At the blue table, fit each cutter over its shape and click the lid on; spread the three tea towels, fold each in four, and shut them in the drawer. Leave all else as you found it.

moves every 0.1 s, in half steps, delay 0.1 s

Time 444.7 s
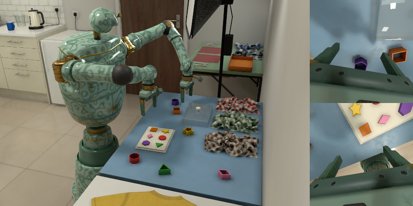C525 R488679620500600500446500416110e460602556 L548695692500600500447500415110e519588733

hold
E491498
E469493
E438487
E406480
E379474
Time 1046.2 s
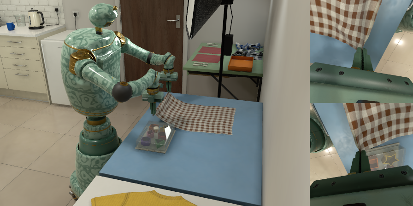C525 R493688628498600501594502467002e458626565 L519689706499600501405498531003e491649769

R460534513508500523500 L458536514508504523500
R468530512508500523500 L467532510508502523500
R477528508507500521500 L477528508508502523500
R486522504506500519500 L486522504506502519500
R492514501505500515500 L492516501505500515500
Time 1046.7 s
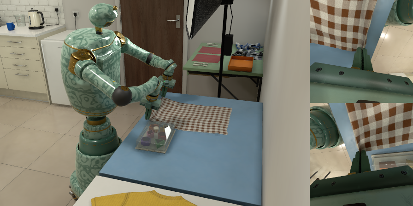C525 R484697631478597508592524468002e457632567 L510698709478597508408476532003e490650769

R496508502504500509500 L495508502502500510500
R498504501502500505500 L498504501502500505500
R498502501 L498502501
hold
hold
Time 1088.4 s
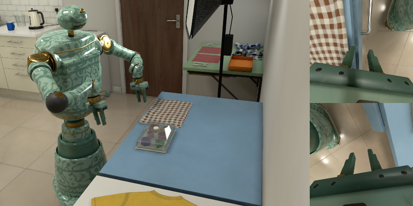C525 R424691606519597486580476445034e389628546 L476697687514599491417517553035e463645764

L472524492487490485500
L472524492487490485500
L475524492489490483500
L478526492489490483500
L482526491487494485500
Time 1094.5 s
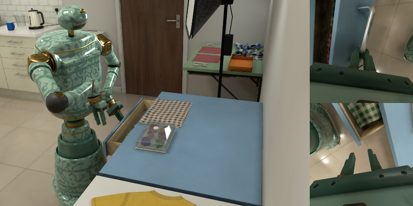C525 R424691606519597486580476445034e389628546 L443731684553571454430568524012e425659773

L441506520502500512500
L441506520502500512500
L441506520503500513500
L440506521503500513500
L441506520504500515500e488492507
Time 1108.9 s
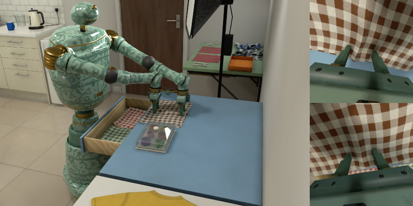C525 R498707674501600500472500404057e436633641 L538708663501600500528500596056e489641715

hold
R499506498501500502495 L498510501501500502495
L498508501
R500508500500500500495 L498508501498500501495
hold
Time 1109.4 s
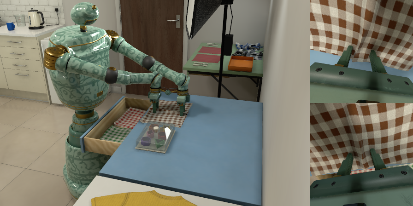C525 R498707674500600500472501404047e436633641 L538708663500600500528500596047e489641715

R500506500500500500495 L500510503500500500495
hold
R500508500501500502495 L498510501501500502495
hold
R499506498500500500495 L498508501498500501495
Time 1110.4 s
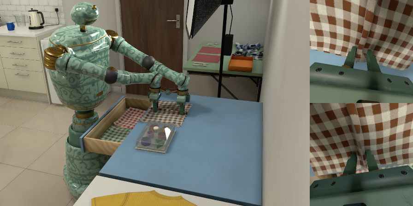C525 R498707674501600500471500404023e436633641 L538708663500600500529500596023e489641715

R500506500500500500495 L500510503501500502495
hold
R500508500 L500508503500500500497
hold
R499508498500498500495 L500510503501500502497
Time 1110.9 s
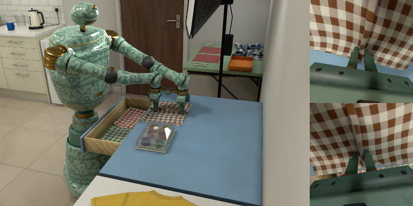C525 R498707674501600500471501404018e436633641 L538708663501600499529500596017e489641716

hold
R499508498500500503495 L500510503500500500495
hold
R500508500500500500500 L501510504501498502497
hold
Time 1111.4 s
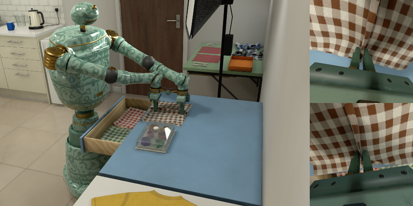C525 R498707674500600500472500404010e436633642 L538708663501600499529501596005e489641716

R502500499 L502502499500500500504
hold
hold
hold
hold
R498500501500500500492 L500500503500500500492
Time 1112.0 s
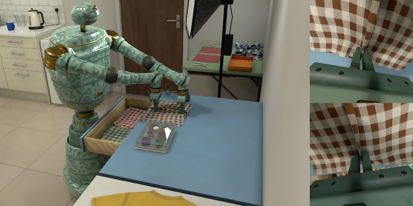C525 R498706674500600500472501404008e436633641 L538707663500600499529501596008e489641715

R498498501
L498500501
L500498500
hold
hold
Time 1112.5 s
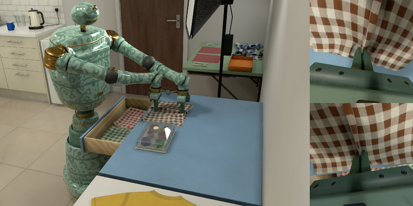C525 R498706674500600500472501404003e436633641 L538707663500600499528500596004e490641716

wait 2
R498494501 L498496501
R497490500 L498490501
R497482500 L498480501
R497474500 L496472501
R496466498498498501500 L497466503
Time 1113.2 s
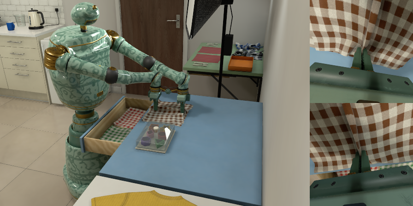C525 R498704674501600501472501404003e437632639 L538705663500600499528501596004e490641717

R494462499 L497462503
R494460499 L495460504501498502500
R494460499 L494460502
R491462502 L493460503500498500500
R490460500498498501500 L492462506
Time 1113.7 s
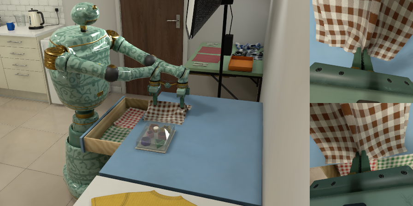C525 R497694674500600500473500404003e438627634 L537695663500600500528500596004e492640720

R490460500498496501500 L492462506500496500500
R490462500500494500500 L492462506
R489464499 L489462506501496502500
R486462499501496502500 L488462507500496500500
R486462499500494503500 L488462510500494500500
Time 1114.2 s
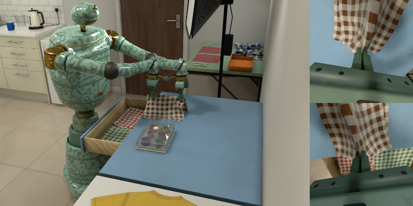C525 R495684674500600500475500403003e438622629 L535684665500600500525500597004e494638724

R485464497498492501500 L488464510500492500500
R483464495500490500500 L486464509500490500500
R482464494500488500500 L485464510501488502500
R482466494500488500500 L483464511501488502500
R482466494500488500500 L484464513498488501500
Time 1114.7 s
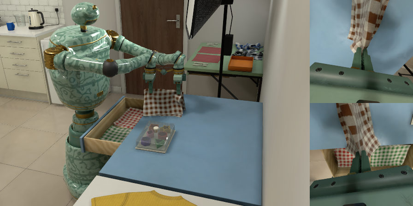C525 R491673673500600500484500401003e438616623 L532674667500600500517500599004e497635728

R481466492500486503500 L484466513498486501500
R482466494498486501500 L484466513500486500500
R485472494500490500500 L486470511500490500500
R488476494500492500500 L488478507501492502500
R492484496500494500500 L492484506501494502500
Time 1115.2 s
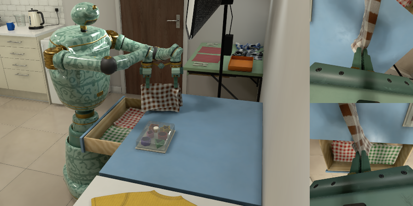C525 R486665671500600500495500400003e437611618 L528665671501600500505500600004e500630734

R495490497500496500500 L495490504500496500500
hold
hold
hold
hold
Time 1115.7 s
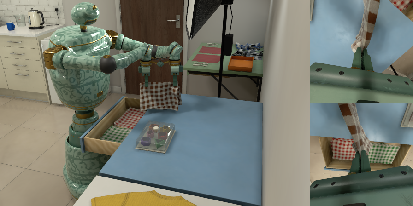C525 R485662671500600500498500400003e437609617 L527663671500600500502500600004e500628735

hold
hold
hold
hold
hold
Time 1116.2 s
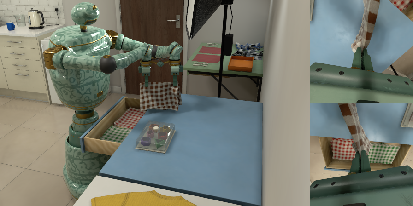C525 R485662671500600500498500400003e437609617 L527663671500600500502500600004e500628735

hold
hold
hold
hold
hold
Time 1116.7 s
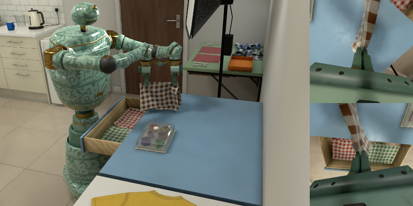C525 R485662671500600500498500400003e437609617 L527663671500600500502500600004e500628735

hold
hold
hold
hold
hold
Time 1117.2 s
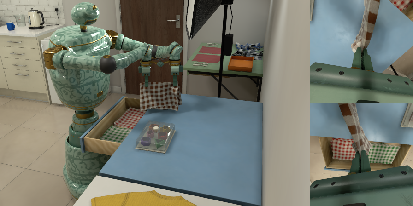C525 R485662671500600500498500400003e437609617 L527663671500600500502500600004e500628735

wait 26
R496498498498496501500 L496498501500496500500
R493498495498494501500 L493498501499494498500
R491498492500492500500 L487496503497490500500
R487498487500488500500 L481496505497486500500
R483498483497482500500 L475496505497484500500
R482496478497480500500 L474498506497482500500
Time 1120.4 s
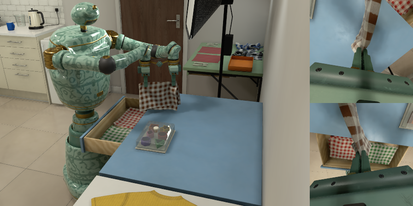C525 R483662669500600499505499400003e436610615 L524663672501600499495501600004e501628738

R482496478497480500500 L472498507497480500500
R481498480497480500500 L471496506498480501500
R481498480497482500500 L472496507498480501500
R481496480497482500500e490508478 L474496506497480500500
R481496480497480500500 L474498506497480500500
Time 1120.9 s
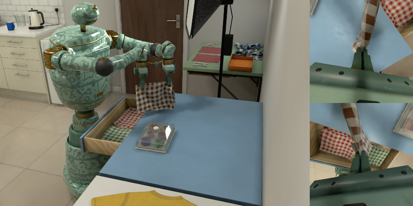C525 R479662663501600497523497403003e433610608 L517662674502600497477503597004e501626743

R481498480497480500500 L471498506497480500500
R482498478497480500500 L472496507497480500500
R482496478497480500500 L472496507497482500500
R481496480497480500500 L474496506497482500500
R481498480497480500500 L474496506497480500500
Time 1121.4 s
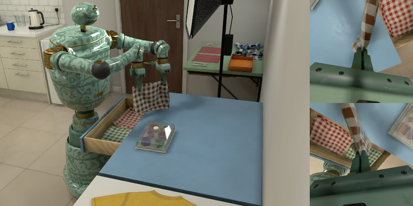C525 R474661657503600495541494409003e430611602 L510662675503600495459506591004e502625747

R482498478497480500500 L473498504497480500500
R482498478497482500500 L471498506497480500500
R481498477497482500500 L468498502497480500500
R481498477497480500500 L469498500497480500500
R481500474496480498500 L465498495496482498500
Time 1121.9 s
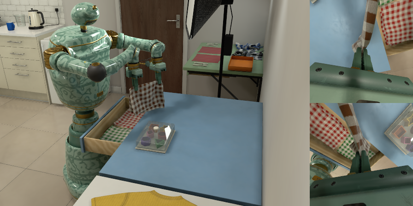C525 R469661651505600493556492418003e425612596 L502661676505600493443509582004e502623750

R483500473496482498500e478516476 L462500492496482498500e500502490
R482500471497482497500 L460502489497480497500
R480502470497480497500 L460502489497480497500
R482502471497480497500 L459500487497482497500
R482502471497480497500 L459502487497482497500
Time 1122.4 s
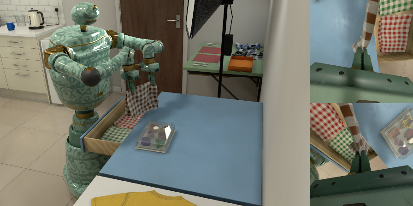C525 R464661643509599492570488430003e419616589 L492662674510599492429513569004e502622747

R482502471496480498500 L460502489496480498500
R482502471495482497500 L460502489496480498500
R482500471496482495500 L460500489497480497500
R482502471497480497500 L459500487497482497500
R482502471497480497500 L459502487497482497500
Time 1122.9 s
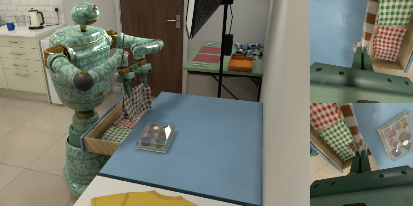C525 R459662635514599490581483444003e411619582 L481662671514599491418517555003e503619740

R482502471497482497500 L460504489497480497500
R482508471497482497500e462528482 L461506487496480498500
R483512473497482497500 L463512486496482498500
R484520474496486495500 L467522485496488495500
R484528474495492494500 L472528484498492494500e490520462
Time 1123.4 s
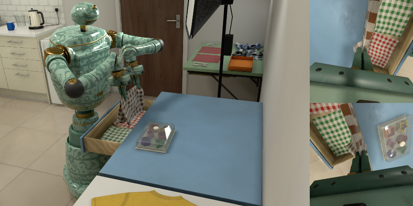C525 R454664627519598492589480460003e401625576 L471664667519598491410521539003e502615730

R483536475497494493500 L475536482498494494500
R483540475498496494500 L476540480498496494500
R483542475498496494500 L476542480498496494500
R484542477497496493500 L479542481497496493500
R488536482497496493500 L482536484498496494500
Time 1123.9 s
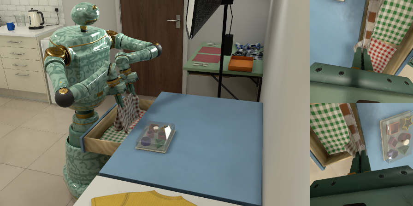C525 R450674620525596490590473466003e388636574 L464674662525596491410527533003e498621720

R490526485 L486528489499496496500
R492518491499498498500 L491518495
R495510494499498498500 L495510497499500498500
R497504497
hold
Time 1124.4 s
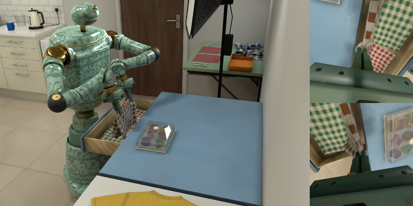C525 R447681617529595490590470469003e380641574 L460681658529595490410531531003e495626715

R500500500 L501500502
hold
hold
hold
hold
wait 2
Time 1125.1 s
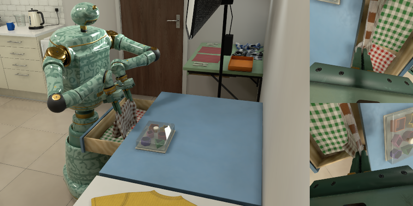C525 R447681617529595490590469469003e380642574 L460681658529595490410531531003e495626715

R500500500499500498500 L501502502500500497500
R503502497497500497500 L503504500
R507508497498500494500 L506508498498500494500
R509512495497500493500 L510510497497498493500
R512514496497500490500 L515514496497498490500
R515514493496500488500e483524511 L515516496498500488500e494518499
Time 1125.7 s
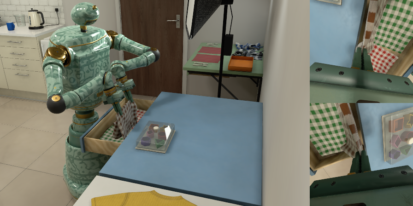C525 R449683616532594488589466469003e379643574 L462683658533594488411535530003e495627715

R515516493496500488500 L516516495497502487500
R515516493496500488500 L516516495496500488500
R516516495496500488500 L516516495496500488500
R516516495497500487500 L516516495496500488500
R516516495496500485500 L516518495497500487500
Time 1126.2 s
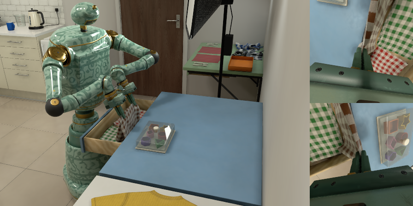C525 R453687614542590485585456471003e375649577 L466688656542590486415544529003e493631715

R513518494496500488500 L515518496497500487500
R512520496497500490500 L512520496497500490500
R510524497498500491500 L510524497497500493500
R506528498498500494500 L507528499498500494500
R504530499 L504528499
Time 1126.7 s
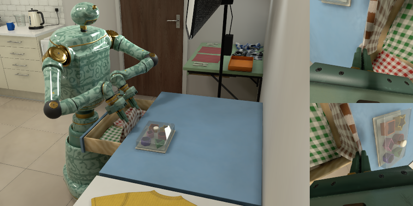C525 R457693613550585483580447473003e372652579 L470694655550585483420553528004e492636715

R504530499499500496500 L502530499497500497500
R502528499 L503530500
R493524501500500500500 L494526502500500500500
R485522504501500504500 L487520506503500503500
R478516508501500507500 L478514508503500507500
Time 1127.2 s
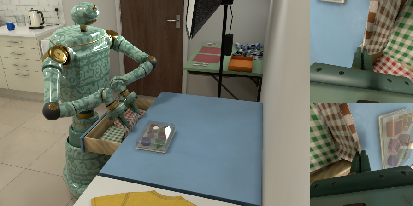C525 R457701613552583482579445473003e370655581 L470702655552584482421555527004e490641716

R472512510502500509500 L470512511503500510500
R469510510503500510500 L469510512503500510500
R469508510504500512500 L470508511503500510500
R471508508504500512500 L472508510504500512500
R472508510503500513500 L472510510504500512500
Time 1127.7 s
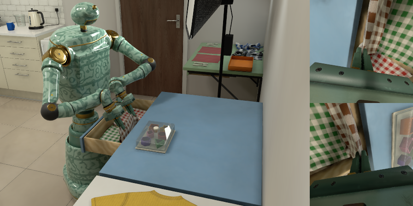C525 R450705615545588485583453471003e367655581 L463706657545588485417547529003e488643716

R472510510502500512500 L472510510503500510500
R472510510503500510500 L472510510503500510500
R471512508504500512500 L472512510504500512500
R471514508504500512500 L472514510504500512500
R470516511503500510500 L470516511503500510500
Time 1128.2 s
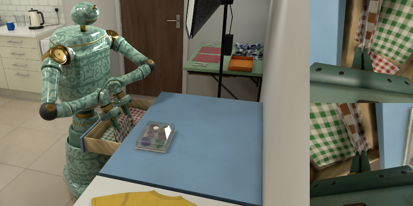C525 R443708618535593488588463470003e366655580 L455709660535593488412537530003e487646716

R470516511503500510500 L470516511503500510500
R469516510502500512500 L470516511503500510500
R471516508502500512500 L470516511503500510500
R472516510503500510500 L472516510505500509500
R472518510503500507500 L473518511505500509500
